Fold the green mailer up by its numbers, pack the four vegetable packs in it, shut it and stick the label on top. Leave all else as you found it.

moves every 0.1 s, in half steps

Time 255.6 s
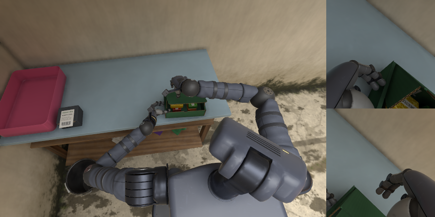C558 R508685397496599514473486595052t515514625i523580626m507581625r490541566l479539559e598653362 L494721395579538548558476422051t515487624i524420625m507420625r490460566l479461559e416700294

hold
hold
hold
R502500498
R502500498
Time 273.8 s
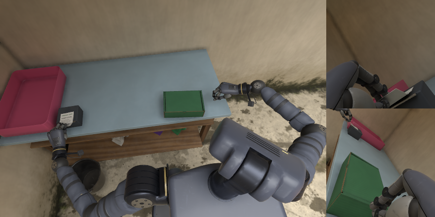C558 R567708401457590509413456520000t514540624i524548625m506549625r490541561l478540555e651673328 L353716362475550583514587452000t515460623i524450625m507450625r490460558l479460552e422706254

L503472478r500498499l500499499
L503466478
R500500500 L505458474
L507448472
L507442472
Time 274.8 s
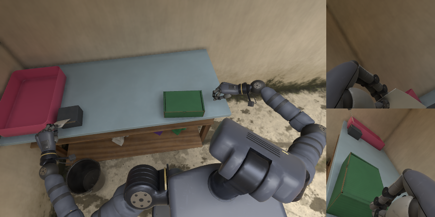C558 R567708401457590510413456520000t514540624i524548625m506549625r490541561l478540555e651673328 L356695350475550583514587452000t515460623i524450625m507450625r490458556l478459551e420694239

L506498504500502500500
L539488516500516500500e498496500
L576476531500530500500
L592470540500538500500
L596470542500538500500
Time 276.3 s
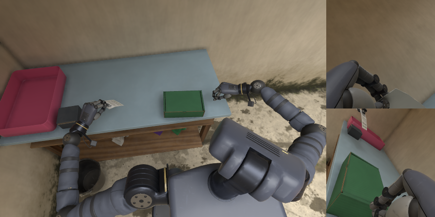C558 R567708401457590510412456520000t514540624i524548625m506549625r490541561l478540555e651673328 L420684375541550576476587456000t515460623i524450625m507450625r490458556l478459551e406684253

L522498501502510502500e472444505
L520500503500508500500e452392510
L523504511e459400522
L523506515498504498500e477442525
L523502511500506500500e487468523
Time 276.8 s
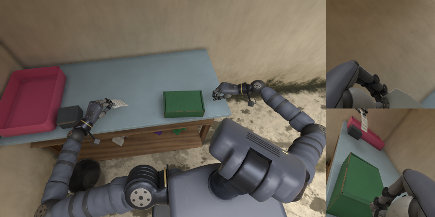C558 R567708401457590510413456520000t514540624i524548625m506549625r490541561l478540555e651673328 L426684377546550573473587458000t515460623i524450625m507450625r490458556l478459551e398666257

L520502507500506500500e489470521
L539504512500512500500e484452541
L567506525500520500500e478424577
L586510534500526500500e483418605
L594512538500528500500e495434614
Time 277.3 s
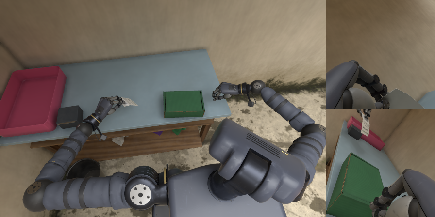C558 R567708401457590510412456520000t514540624i524548625m506549625r490541561l478540555e651673328 L440686382557550566467587462000t515460623i524450625m507450625r490458556l478459551e394651273

Re500500500 L594510536500526500500e505460608
L594512534500526500500e511484600
Re500502498 L596512534500528500500e516504593
L596510536500528500500e520514589
Re498504500 L594510536500528500500e528522585
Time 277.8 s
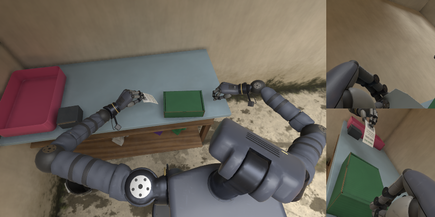C558 R567708401457590510412456520000t514540624i524548625m506549625r490541561l478540555e651674328 L466689391571550549459587472000t515460623i524450625m507450625r490458556l478459551e398647300

L594510536500526500500
L594512534500526500500
L594510534500528500500
L594510536500528500500
L596510536500526500500
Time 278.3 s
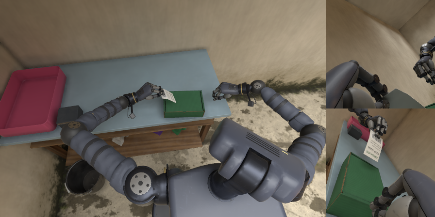C558 R567708401457590510412456520000t514540624i524548625m506549625r490541561l478540555e651674328 L492692400582550529453587483000t515460623i524450625m507450625r490458556l478459551e410651324

L596512536500526500500e576508585
L594512536500526500500e586510582
L573508527500520500500e571512561
L537504512500510500500e535506526
hold
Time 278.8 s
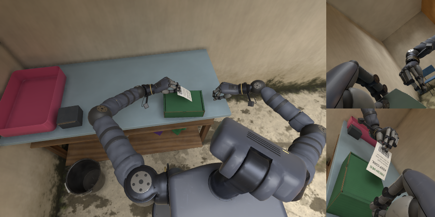C558 R568708401457590509413456520000t514540624i524548625m506549625r490541561l478540555e651674328 L513694407586550512451587493000t515460623i524450625m507450625r490458556l478459551e428654342

hold
L498498498
hold
hold
hold
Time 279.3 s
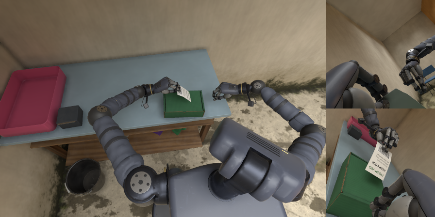C558 R567708401457590509413456520000t514540624i524548625m506549625r490541561l478540555e651674328 L513694407586550512451587492000t515460623i524450625m507450625r490458556l478459551e428654342

L500498498
hold
hold
hold
L518518501t502488495r500499499
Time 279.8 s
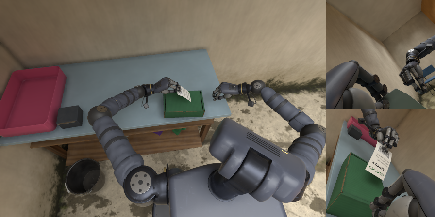C558 R567708401457590510413456520000t514540624i524548625m506549625r490541561l478540555e651674328 L513694406586550512451587493000t515460623i524450625m507450625r490458556l478459551e428654342

R496500500500502498500 L534536500
R474502507495506488500 L530548501
R449504512491512476500 L510552502502500498500
R433504515491516470500e467460556 L488554499502500494500
R431504515491516470500e459456560 L472552497502500490500
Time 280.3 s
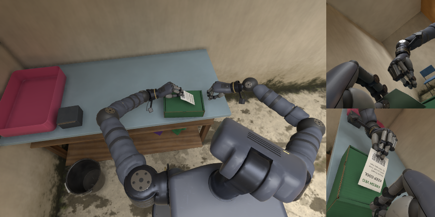C558 R559709403471595507409470529000t514540624i524548625m506549625r490541561l478540555e647669336 L517706407587548513452588493000t515461623i524450625m507450625r490457556l478459551e433663344

R435504515491516470500 L472546497501500488500
R439506515491518470500 L478542497502500490500
R437506515491518470500 L486534499502500494500
R439506515491516472500 L492524498502500496500
R462502510493510482500 L496514500
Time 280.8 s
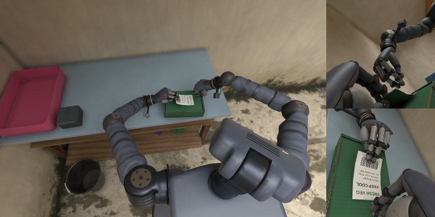C558 R543711407498600500410498544000t514540624i524548625m506549625r490541561l478540555e630660351 L512716406590541513459591495000t515461623i524450625m507450625r490457556l478459551e437673343

R488500503
hold
L504498498
hold
hold
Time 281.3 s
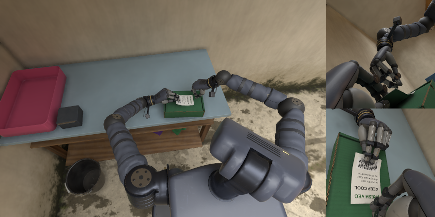C558 R541711408501600499411501545000t514540624i524548625m506549625r490541561l478540555e628659353 L512716406590541513460591495000t515461623i524450625m507450625r490457556l478459551e438674343

R496500498 L496500500
L496500500
hold
hold
hold
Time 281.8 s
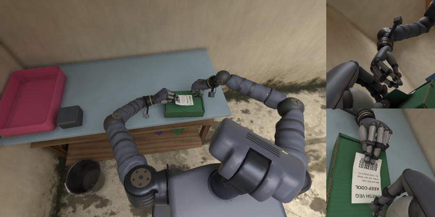C558 R541711407501600499411501545000t514540624i524548625m506549625r490541561l478540555e627659353 L511716406590541513460591495000t515461623i524450625m507450625r490457556l478459551e437674343

R474512497
R452526496
R456530496t500504499
R474528499
R490524500
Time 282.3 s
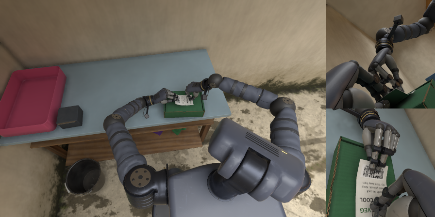C558 R532717407501600499411501545000t514540624i524548625m506549625r490541561l478540555e621662355 L511717406590541513460591495000t515461623i524450625m507450625r490457556l478459551e437674343

R498522498
R500522498
R500526498t501509496i500500499m500496498
R500526500t503521490i498494496m499491495
Rt505532483i496488493m498486491r500501498l501501499
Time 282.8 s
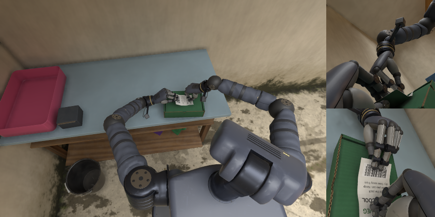C558 R532719407500600500411500546000t514540624i523547625m506549624r490541561l478540555e620664355 L511716406590541513459591495000t515461623i523451624m507450625r490457556l478459551e438674343

R500526500t505532484r500501497l501501498
hold
Ri498487494m498487493r500501497l500501498 Lt502490497i499504498m499506497
Rt506530485 L500500502t501497499i500501499m499502499
Rl500501498 L502496502t500501500i500499500m500499500
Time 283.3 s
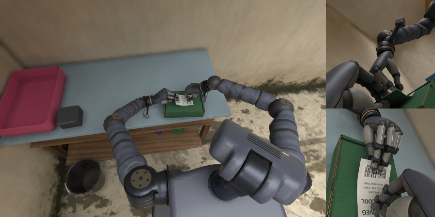C558 R532719407500600500411500545000t514544623i523547624m506548624r490543557l478541552e620664355 L511716406590541513460591495000t515461623i524451624m507450625r490457556l478459551e437674343

L502494502t500502500i500498500m500498500
L502494504t500503500i500496500m501496500e500490504
L502494504t501504500i500495500m500495500e500488504
L502494504498500504500t501511500i500488501m500487500r500502504l500500503
L500496504497500516500t501512500i500489501m499489500l500501503
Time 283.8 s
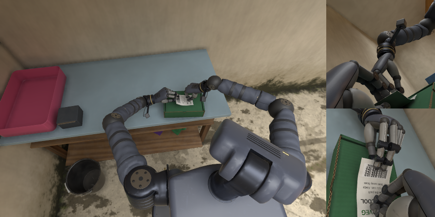C558 R532719407500600500411500545000t515545623i523547624m506548624r490543556l478542551e620664355 L512714406590542513458591494008t515467623i524444624m507443625r490457556l478459551e437671343

L498496504495500528500t501512501r500502507l501502506
L496496504494500536500t501508501l500501503
L494496502494500538500r500500504
L486496503496498534500i500499500r500500502l500500502
R504526498498500496500 L478496503495498528500t501501500r500500502
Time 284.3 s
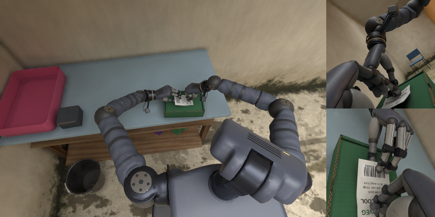C558 R532719407499600500411499545000t515545623i524547624m506548624r490543556l478542551e620664355 L512714406574567511434575491027t515477624i524436625m507435625r490459564l478460556e432657344

R506526498m498487492 L468498503497498520500r500500502e482468491
L468496501499500512500t500496500l500500502e481484489
L462498502498502506500t499493500
L454496502
L446498501498502500500l501501501e479506485
